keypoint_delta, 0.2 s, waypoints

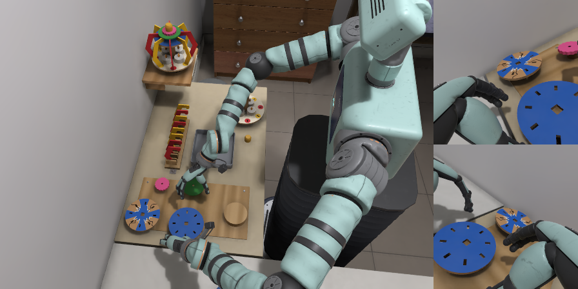R -79 991 509, 9 91 -41, -98 1 -18, 72, tips 13 -3 105, 18 81 106, 3 82 106. L -120 1023 362, 5 91 42, 99 0 -13, 72, tips 13 3 105, 18 -82 106, 4 -82 106. Base. Camera 1082, 0 81 58, 100 0 0

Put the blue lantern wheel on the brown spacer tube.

R499522486478501472466499520t500500500m500500500 L500500500504500499495500500i500500500m500500500 B500500500
